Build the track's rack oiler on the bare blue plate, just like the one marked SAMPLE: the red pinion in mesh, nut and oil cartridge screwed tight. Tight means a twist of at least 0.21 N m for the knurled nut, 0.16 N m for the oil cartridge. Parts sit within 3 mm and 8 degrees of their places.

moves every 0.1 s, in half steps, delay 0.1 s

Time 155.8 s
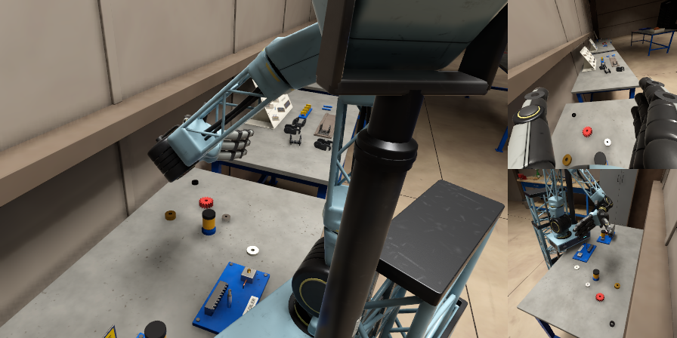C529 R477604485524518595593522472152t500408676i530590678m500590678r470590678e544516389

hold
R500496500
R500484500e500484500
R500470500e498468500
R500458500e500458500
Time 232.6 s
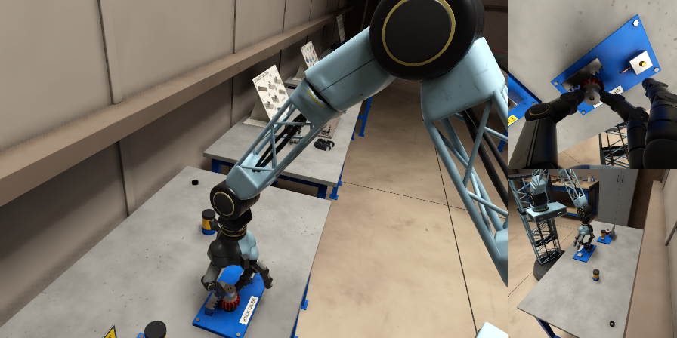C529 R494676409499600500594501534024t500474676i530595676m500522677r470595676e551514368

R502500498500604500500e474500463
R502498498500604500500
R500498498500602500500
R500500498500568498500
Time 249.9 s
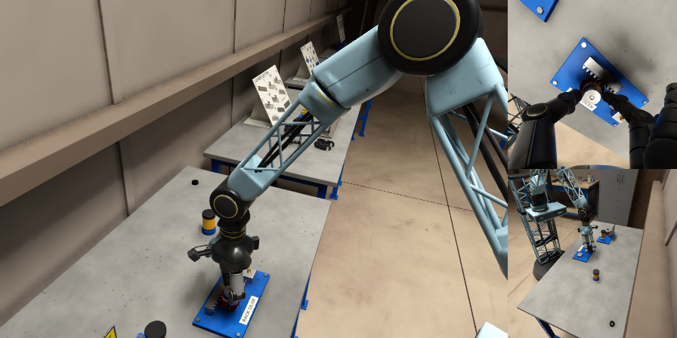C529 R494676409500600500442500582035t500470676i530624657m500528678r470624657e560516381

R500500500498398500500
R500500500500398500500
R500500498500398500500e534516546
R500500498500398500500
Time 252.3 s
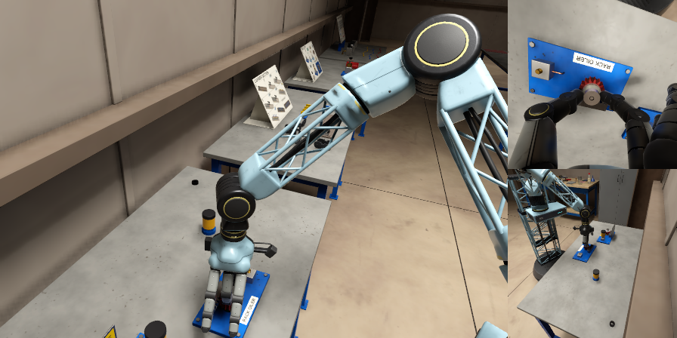C529 R494676408500600500473500404025t500473676i530624657m500521678r470624657e579529409

R500500502500584500500t500525490i500493506m500465483r500493506
R500498500500594500500i500492506r500492506
R500498500500596500500i500492506m500465483r500492506e476478463
R500498500500598500500i500492506r500492506
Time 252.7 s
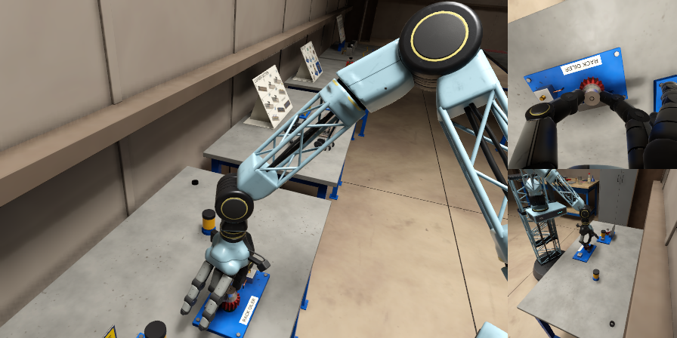C529 R494676408500600500424500435022t500475675i530616664m500521678r470616664e573523401

R500498500500598500500i500492505r500492505
R500498500500598500500i500492505r500492505
R502498502500598500500i500492505r500492505
R502498502500596500500i500492505r500492504
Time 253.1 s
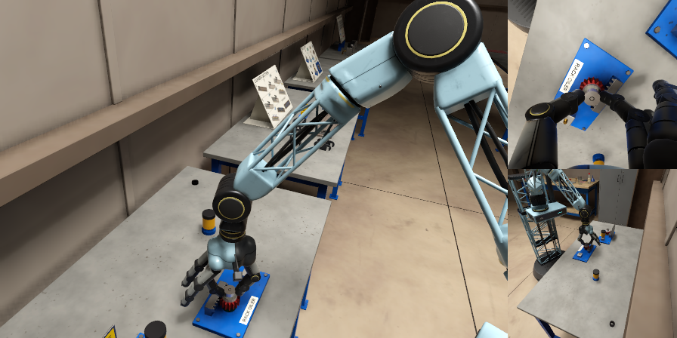C529 R494676408500600500400500504022t500475675i530606670m500521678r470606671e567519392

R502498500500596500500i500492504
R502498500500598500500
R502498502500598500500i500495502r500495502e476490465
R502498500500598500500
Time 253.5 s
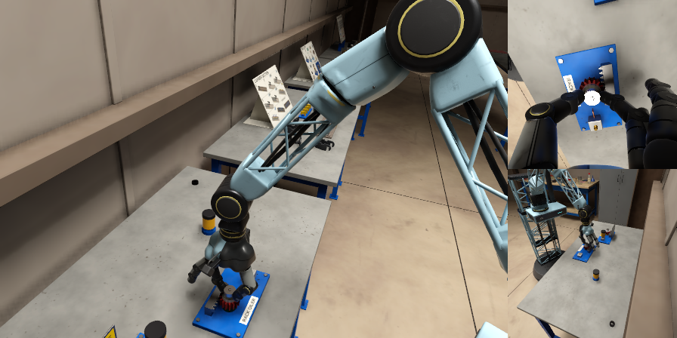C529 R493676408499600500429500571022t500475675i530598675m500521678r470599674e561516383

R504498500500598500500
R504498500498598498500
R504498500498598498500
R504498500500598500500
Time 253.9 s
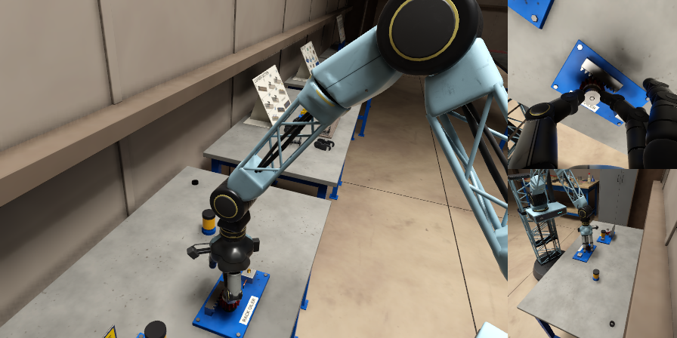C529 R493676409500600499496501600022t500475675i530596676m500521678r470595676e555515375

R504500498500598500500
R502498498500598500500e475498467
R502498498500596498500
R502500498498584500500
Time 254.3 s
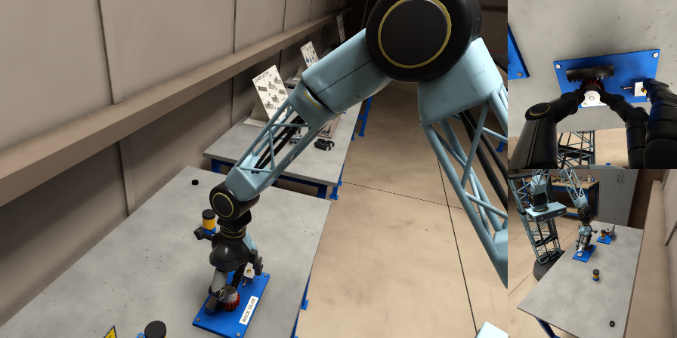C529 R494676409500600500571500571023t500475675i530596676m500521678r470595676e549514367

R502498498498568500500
R504500496500558500500
R504500494500556498500
R504500492498556498500
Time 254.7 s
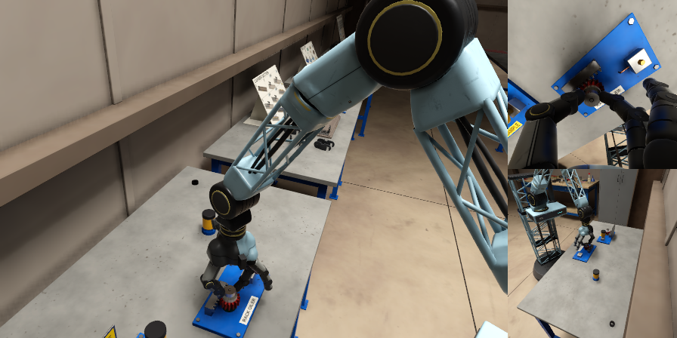C529 R494676409499600500593501536022t500475675i530596676m500521678r470595676e546515362

R502500496498554500500
R502500496500554500500
R502500494500554500500
R500502492498544500500
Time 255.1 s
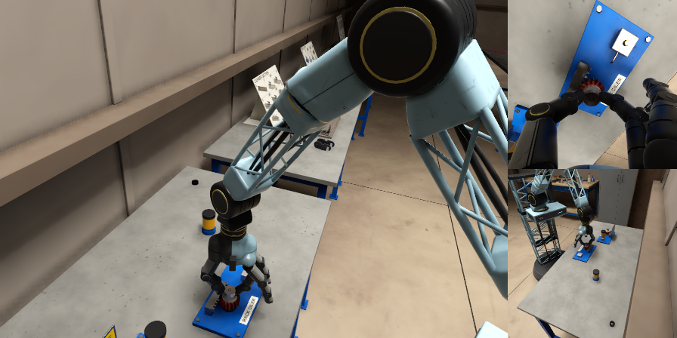C529 R494676410499600500600501495022t500476675i530596676m500521678r470595676e542515357

R498502490498530500500
R498500492500520500500
R500502494500518500500
R500502494498518500500
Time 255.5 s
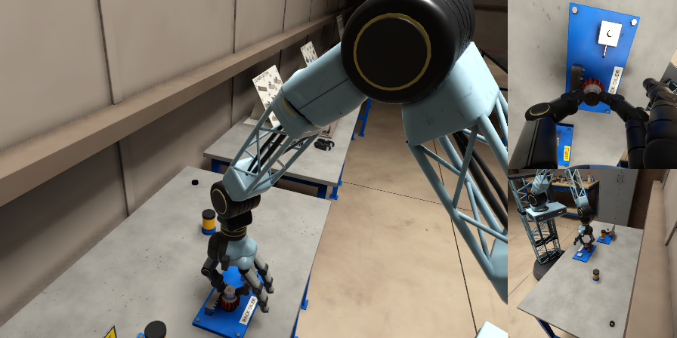C529 R494676409499600500596501474022t500475675i530596676m500521678r470595676e541516355

R498502494498518500500
R498502496500518500500
R498502496500518500500e498502496
R498502494500518500500
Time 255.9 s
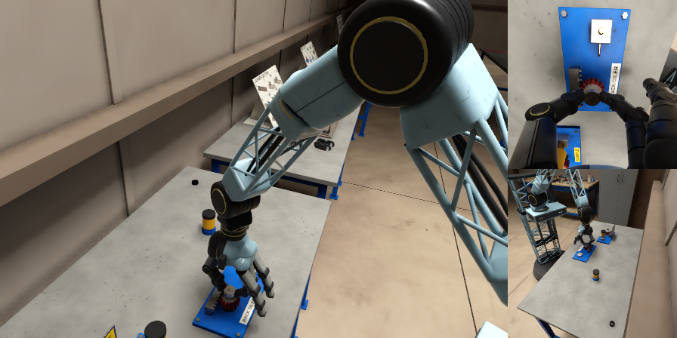C529 R494676409500600500592500460022t500475675i530596676m500521678r470595676e540516354

R498502494500518500500
R496502494500518500500
R496502494498518500500
R496502492498530502500e485506479
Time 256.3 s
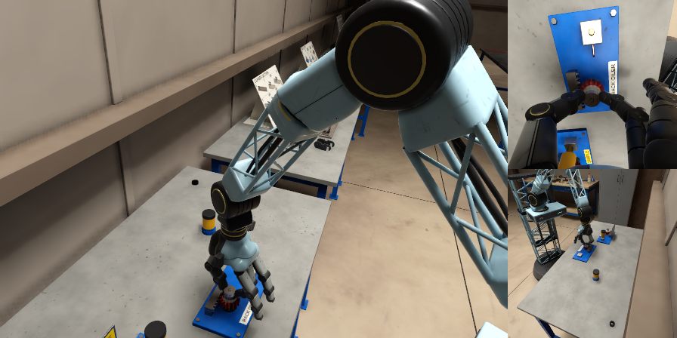C529 R495676410500600500585500448021t500476675i530596676m500521678r470595676e538517352

R494502492500544502500e470512457
R492500490500534500500e474510463
R492500492500514500500e489504481
hold
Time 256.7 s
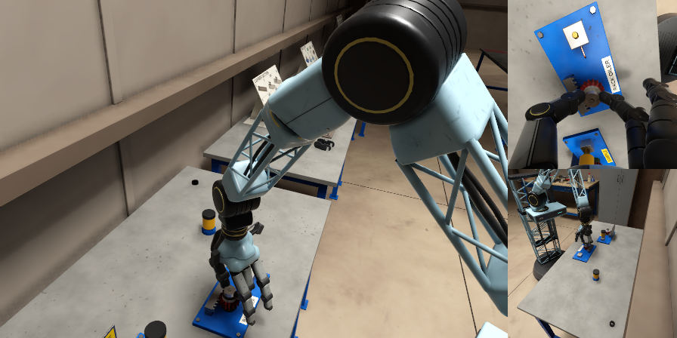C529 R495676410500600500570500429022t500476675i530596676m500521678r470595676e534519346

hold
R498500500500500500500
hold
hold
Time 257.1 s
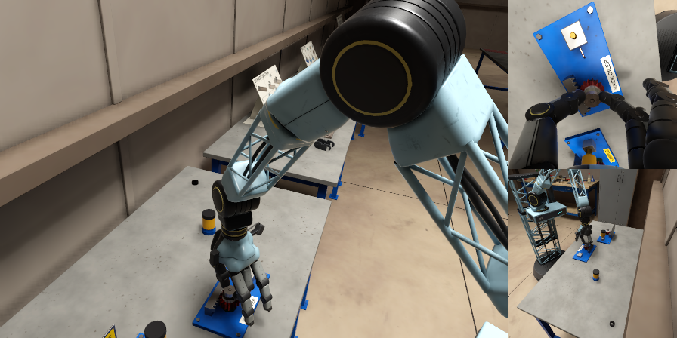C529 R495676410500600500570500429021t500477675i530596676m500521678r470595676e534519346

R496500496
R500500500500500500500
hold
hold
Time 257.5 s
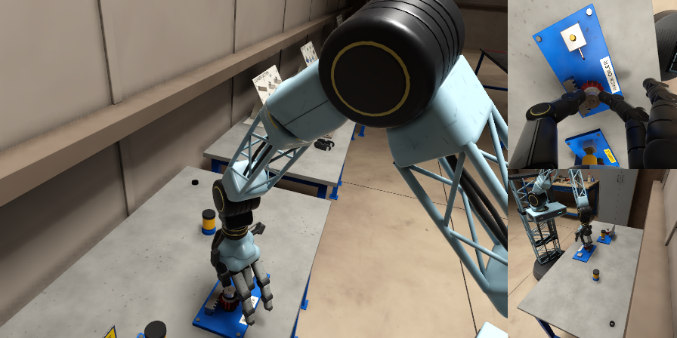C529 R495676410501600500569499428020t500478675i530596676m500520678r470595676e534519346

hold
hold
R500500500500500500500
hold
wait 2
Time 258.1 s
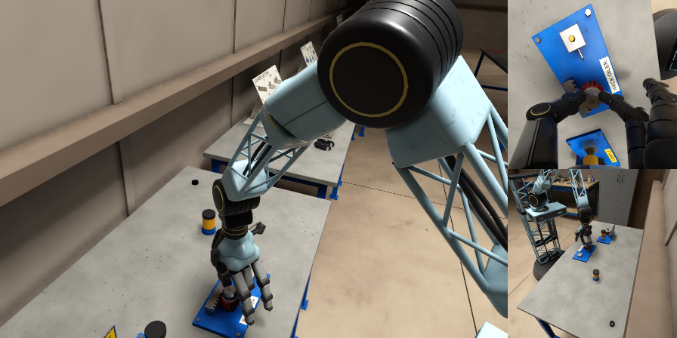C529 R495676410501600499569499427019t500478674i530596676m500520678r470595676e534519346

R494500494502490502500t500513495m500476490
R491500488502478502500t500503499m500494498e498498490
R491502488500460502500t500499500m500501500e498500492
R490502490500444502500e508496506
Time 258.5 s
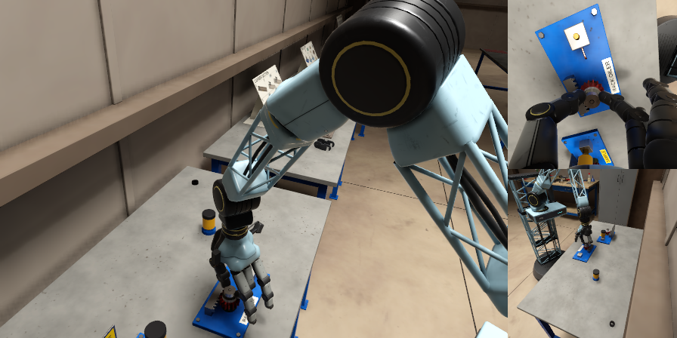C529 R495676410500600500579500439024t500475675i530596676m500522678r470595676e534519346

R496502492500428502500
R500500496500414500500t500501499m500499499
R502500498500410500500t500498499m500502499
R502500500500410500500t500496500i500512494m500505500r500512494
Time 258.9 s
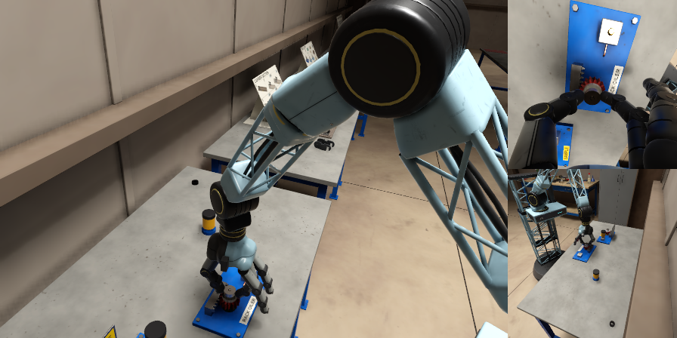C529 R494676409500600500600500494028t500474675i530596676m500524678r470595676e538517351

R502500500500412500500t500494501i500517491m500505500r500520489
R502500500500412500500t500494501i500516490m500503500r500520488
R500500500500412500500t500498501i500515489m500501500r500516489
R500500500498412502500t500501500i500513490r500511491
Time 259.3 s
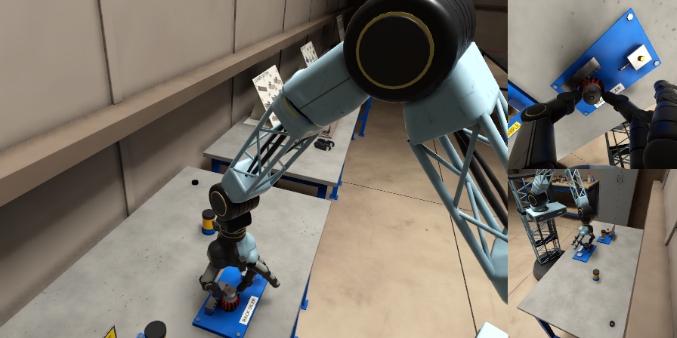C529 R494676409500600500582500558037t500468676i530614665m500529678r470617663e543515358

R500498500498412500500r500507494
R502498502500420500500i500505496
R500500500500450500500r500505496
hold
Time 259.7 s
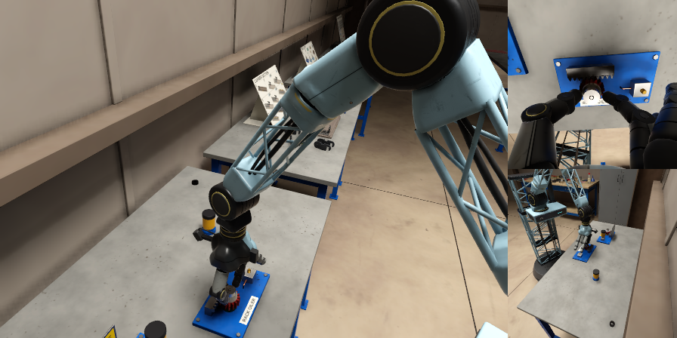C529 R494676409500600500538500593036t500469676i530624658m500529678r470623659e548515364

Ri500501499r500503497
hold
hold
R498500498
hold
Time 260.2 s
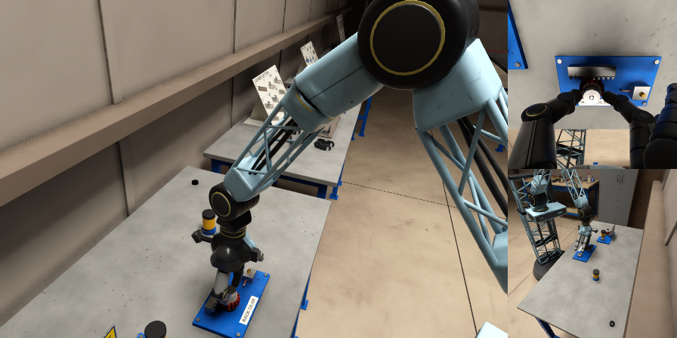C529 R494676409500600500539500592036t500469676i530624657m500529678r470624657e548515364

R496498498
R498498498
R498500498
hold
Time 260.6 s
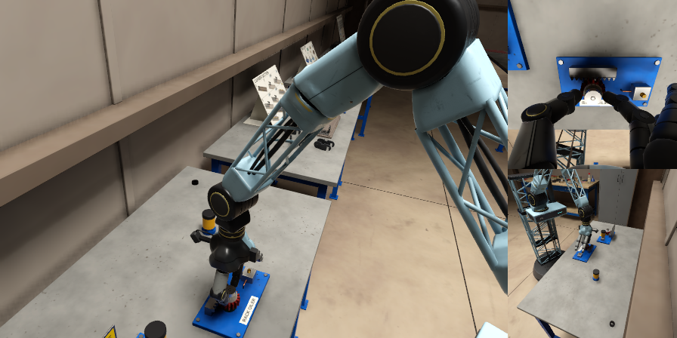C529 R493676408500600500539500592036t500470676i530624657m500529678r470624657e547515364

hold
hold
R502500500500502500500t500503500m500497500
R502500500500508500500t500504500m500495500
R500500500500514502500t500504500
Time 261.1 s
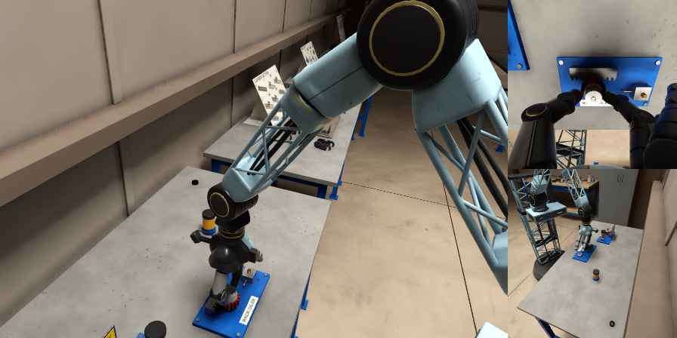C529 R493676408500600500540500592033t500471676i530624657m500527678r470624657e547515364

R500498500500520502500t500504500m500499500
R500498500500534500500t500504501m500500499
R500500500500546500500t500504501m500500499e491502488
R500500500500548500500t500505500
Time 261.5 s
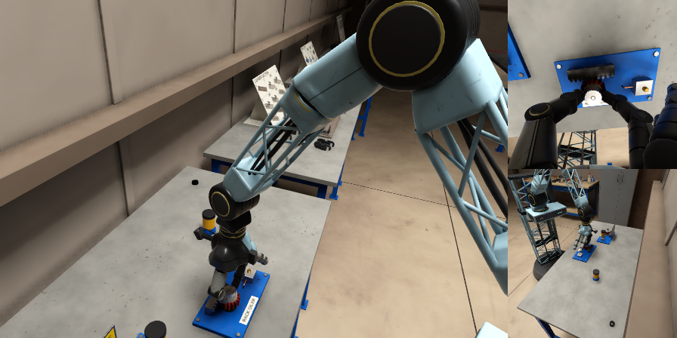C529 R493676408499600500558501581028t500475676i530624657m500527678r470624657e546515362

R502500502500544500500t500506499m500501500
R502500502500546500500t500506498i500499501m500493499r500499501
R502500502500552500500t500515494i500494505m500478493r500494505
R502500502500556500500t500524489i500493506m500464484r500493506
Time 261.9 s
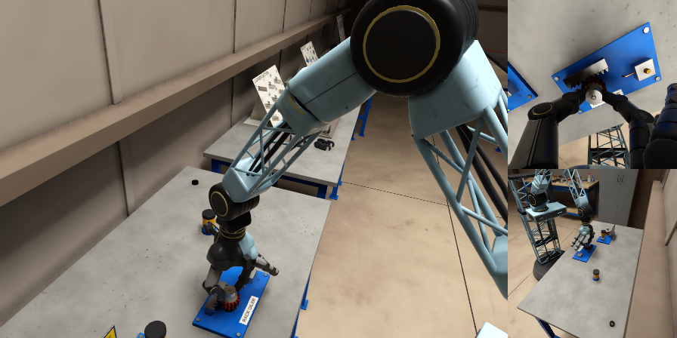C529 R493676408499600500583501556025t500477676i530624658m500526678r470624657e543515358

R502500504500556498500t500527487i500492506m500463482r500492506
R502500504500556498500t500528487i500492506m500463482r500492506
R502500506500556500500i500492506m500464483r500492506
R504498504500556500500t500527488i500492505r500492505
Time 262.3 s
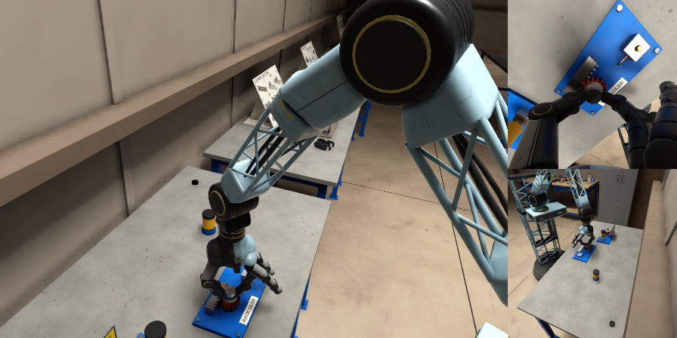C529 R493676408500600499599501512022t500478676i530613666m500524677r470613666e539516353

R504498502500554500500i500492505r500492505
R504500506502540500500i500492505r500492505
R506500508502526500500i500492505m500464483r500492505
R506498508500522500500i500492504r500492505
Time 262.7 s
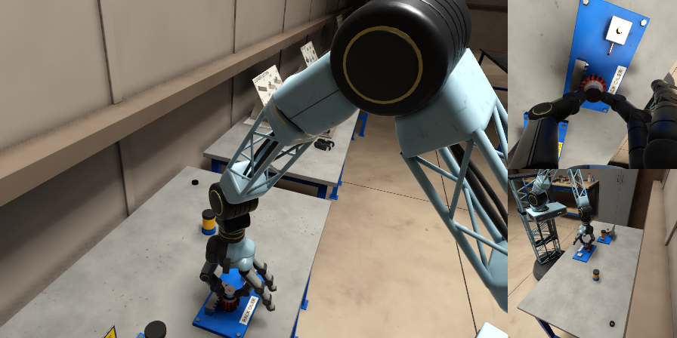C529 R493676407500600500599500484021t500478676i530604672m500523677r470605672e537517349

R502500502500500500500
R502500502i500495502
hold
hold
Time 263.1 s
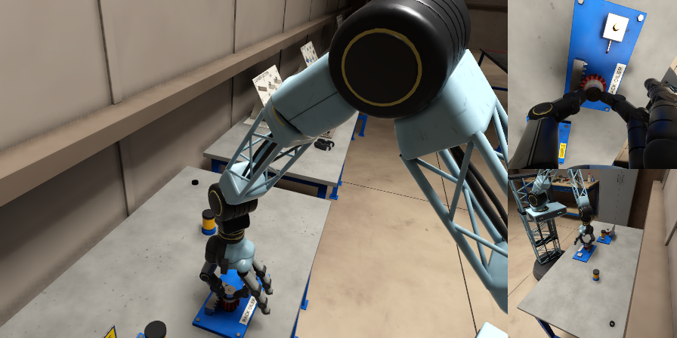C529 R493676407500600499598500483021t500479676i530596675m500523677r470598676e537517349

hold
R502500504500492500500t500524489i500498501m500467485
R504500506502482500500t500511496i500499500m500485495
R504500508502464502500t500499500i500501500m500499500
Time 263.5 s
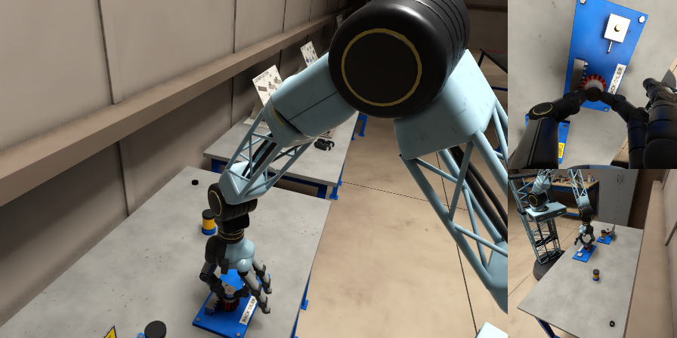C529 R493676407500600500599500489021t500479676i530595676m500523677r470598676e537517349

R504500508502446502500m500501500
R504500508500430500500t500499500i500501500
R502500506500420500500
R502500504500416500500t500499499m500501499
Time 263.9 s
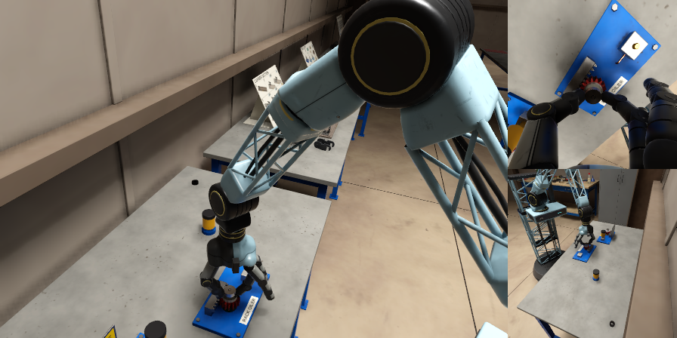C529 R493676409500600500590500544027t500475676i530597676m500526678r470598676e541516355

R502500502500416500500t500497499m500503499
R502498502500418500500
R500498502500424500500m500502500
R500498500500452500500m500499500
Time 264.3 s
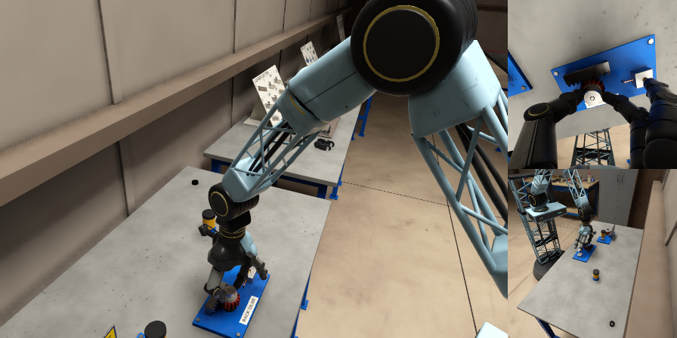C529 R494676409500600500555500584032t500473675i530597676m500528677r470598676e546515362

R500500500m500498500
hold
hold
R502500500500506500500t500500501i500528481m500502502r500527481
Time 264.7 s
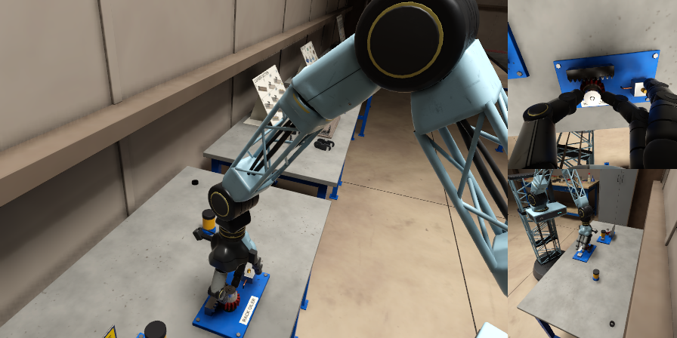C529 R493676409500600500548500588031t500472675i530597676m500526677r470598676e546515363

R500500498500510500500t500504501m500498502
R500500498500512500500t500499500m500497501
R500500498500518500500m500495500
R502500500500534500500t500498500m500494500
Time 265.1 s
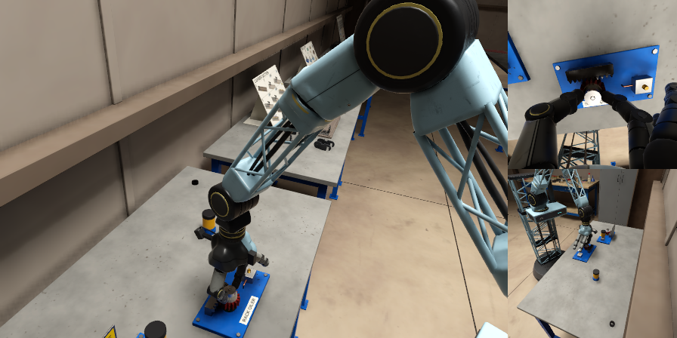C529 R494676409500600500557500582029t500473676i530624657m500525678r470624658e546515361

R500500500500548500500t500506498i500500501m500492497r500500501
R500500500500548500500t500517495i500495504m500477491r500494505
R500500498500544500500t500525490i500493506m500465482r500493506
R500498498500548500500t500526490i500492506m500463481r500490508e493500488
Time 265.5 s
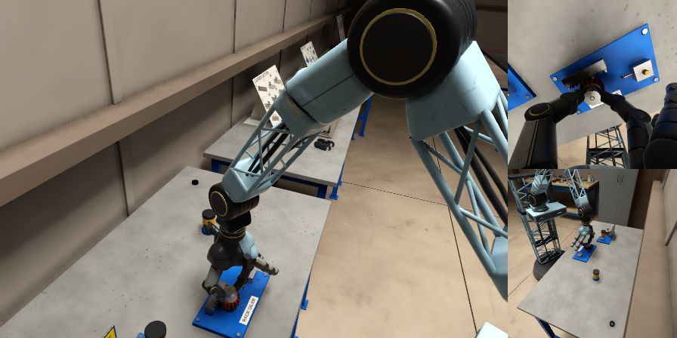C529 R494676409500600500581500558023t500476675i530620660m500522678r470617663e543515358

R502498500500552500500i500492506m500462480r500494504
R502498500500556500500i500492506m500462481r500496503
R500498504500554502500t500525489i500492505r500499501
R498500506500540502500i500492505r500501499
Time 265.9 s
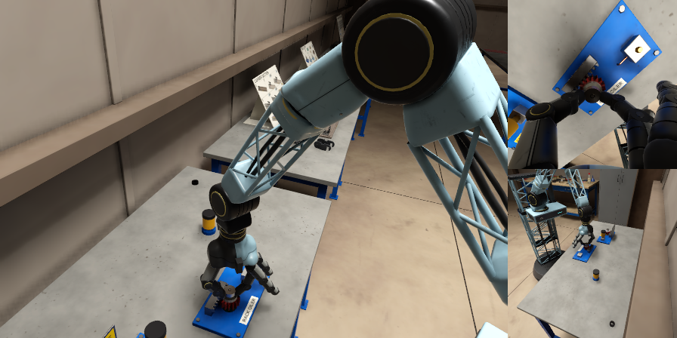C529 R494676408499600500598501519022t500476675i530609668m500522677r470608670e541516354

R500498508500526500500i500492505
R500498504500520500500i500492505
R500500504500520500500i500492504r500496502
R500500504500520500500i500492504r500494503
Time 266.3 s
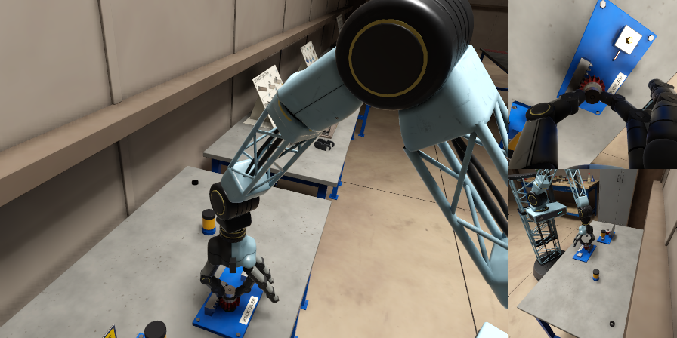C529 R494676408500600500600500505022t500476675i530601673m500522677r470607670e539516352

R500500500500494500500
Ri500496502r500494503
Rr500494503
hold
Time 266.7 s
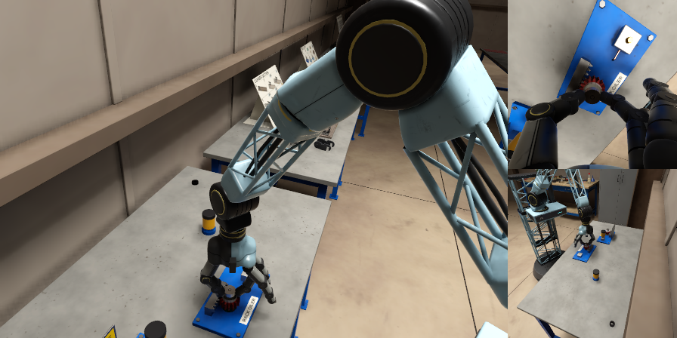C529 R494676408500600500600500508022t500476675i530595676m500522677r470599675e539516353

Rr500495502
R502500500500506500500t500528487m500458478
R500500500500516500500t500529486m500457477
R500500500500524500500
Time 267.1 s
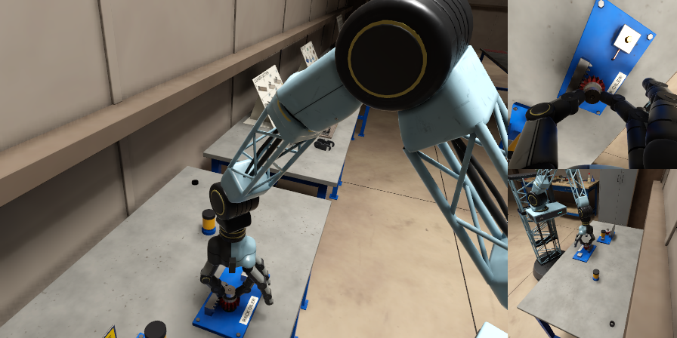C529 R494676408500600500600500503022t500476675i530595676m500522677r470595676e539517352

R500500502500528500500
R500500502500530500500
R502500504500530502500
R502498504502524502500
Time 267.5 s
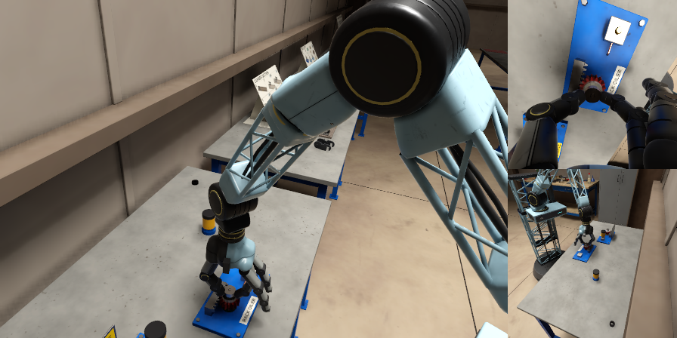C529 R493676407500600499599500483021t500477675i530595676m500521677r470595676e537517349

R502498506502514500500
hold
hold
R504498508500502502500t500518493m500473488
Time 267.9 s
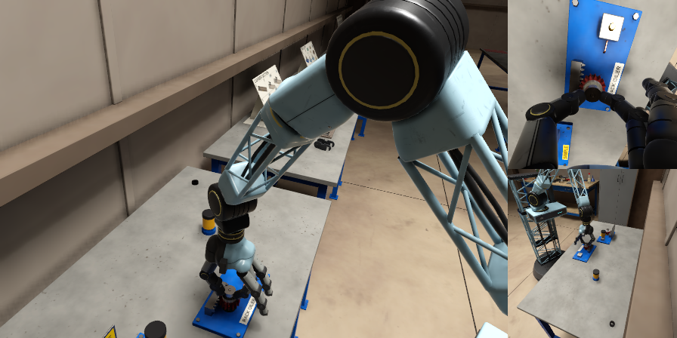C529 R493676407500600500598499478021t500477675i530595676m500521677r470595676e536518348

R504496508t500503499m500495499
Rt500499500m500501500
hold
Rt500500499
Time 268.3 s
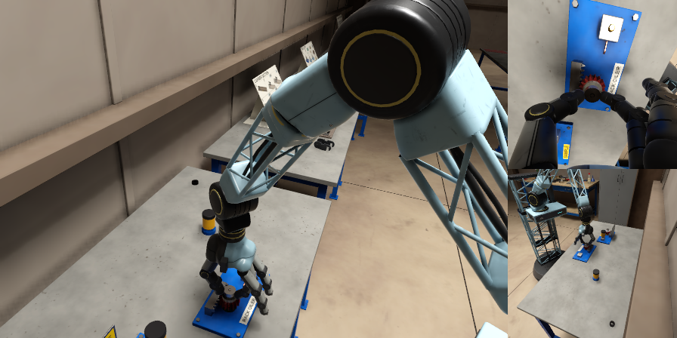C529 R494676408500600500597500477026t500474675i530595676m500523678r470595676e537517349

R502496502m500500499
R502482500t500498500m500503500
R500468500502496500500t500492500i500513493m500509500r500513493
R500456504504474504500t500487500i500520489m500512500r500517491
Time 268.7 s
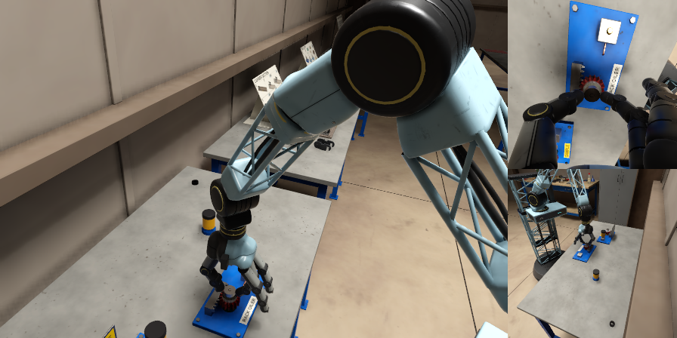C529 R494672408500600500598500478032t500471675i530597675m500527678r470597675e539515347

R498454510508450508500i500520488m500511500r500517490
R497456524514432511500t500493501i500516489r500515489
R492462536519422513500i500511491r500513490
R490470544524418511500i500507494
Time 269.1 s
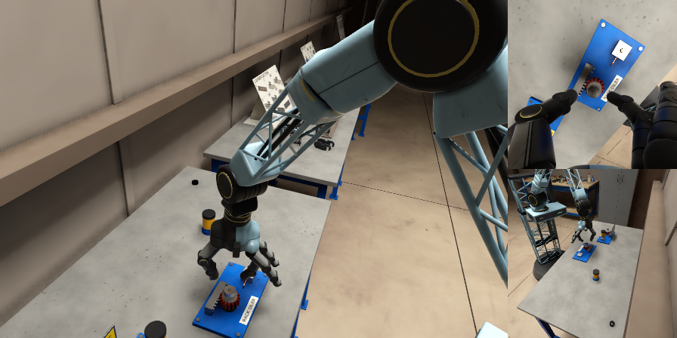C529 R492662414489599509594508533054t500460676i530621660m500537677r470621660e550508350

R490476548528420511500r500506496
R488484548530422509500i500505496
R488490550532426505500r500501499
R488492552534426501500i500503497
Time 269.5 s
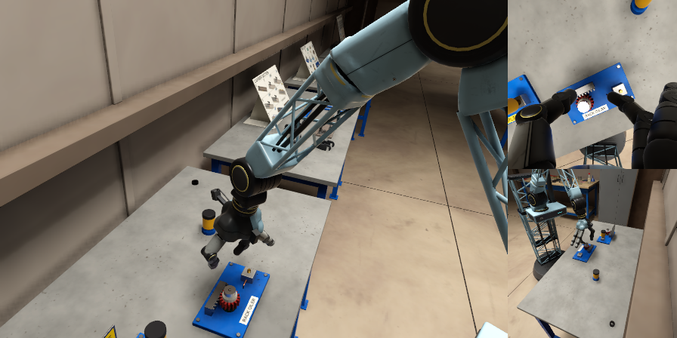C529 R490659424477595519565500576054t500460676i530624658m500537677r470624657e559505358

R486492555538422496500
R485494557540418492500
R483498559541418488500
R485500561539420482500
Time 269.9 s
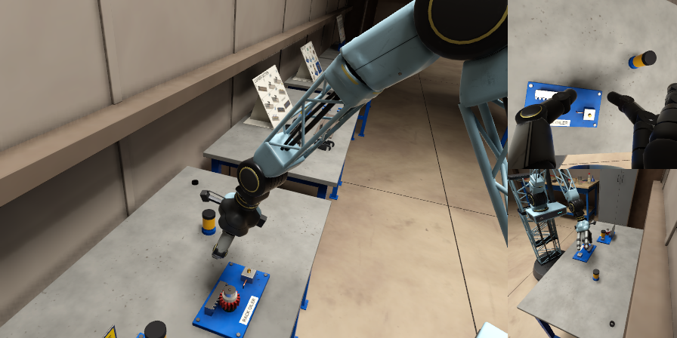C529 R486658438467589530501468595054t500460676i530625657m500537677r470624657e564506367

R483502561537420478500
R483504561533420473500
R483504563529420467500
R483504561526422465500e523532573
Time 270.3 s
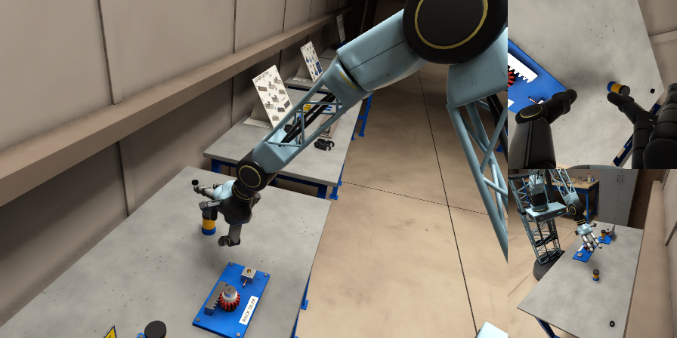C529 R482658450467589531447455572054t500460676i530625657m500537677r470624657e565511378

R484506555519426467500e530536581
R488506556515432469500
R486504553509432468500
R484506551505432468500
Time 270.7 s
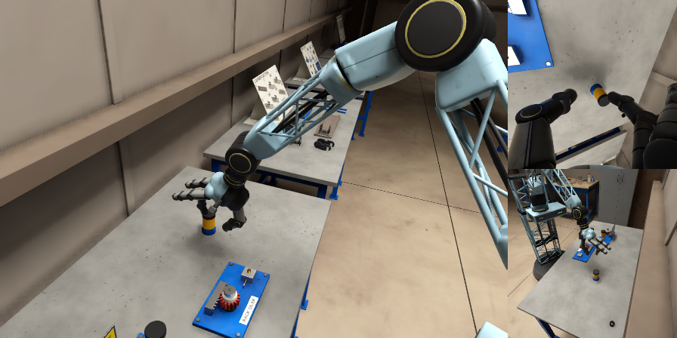C529 R478660463476594525406471519054t500460676i530625657m500537677r470624657e571520396

R488508554503432470500
R486508549501434472500
R484508545497434474500
R486510545495434476500
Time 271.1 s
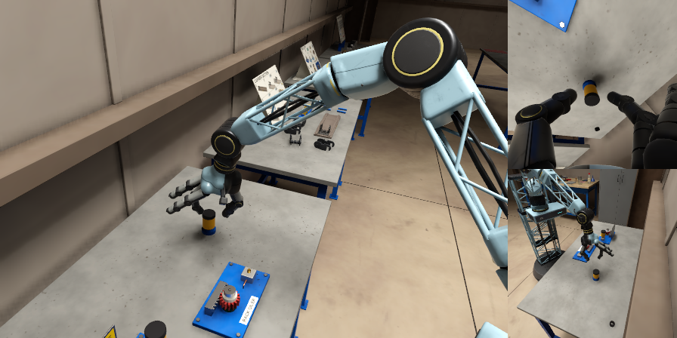C529 R476661472485598516404489476054t500460676i530625657m500537677r470624657e573535412

R488512548493434478500
R486512545491434480500
R486516545491432482500
R488518542491436486500
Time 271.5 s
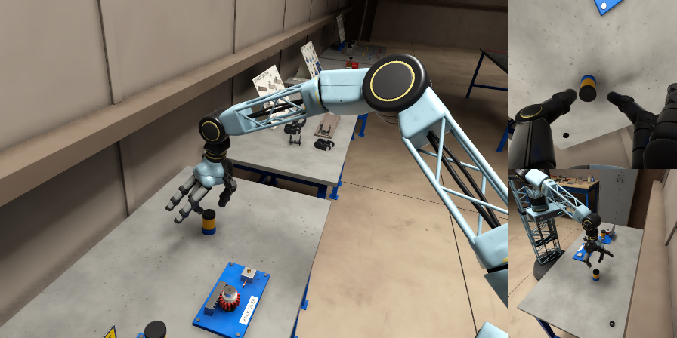C529 R473664483496600503432499427054t500460676i530625657m500537677r470624657e569553423

R491516530494446490500e477570527
R493514518496460494500
R496510510498480498500
R496504504
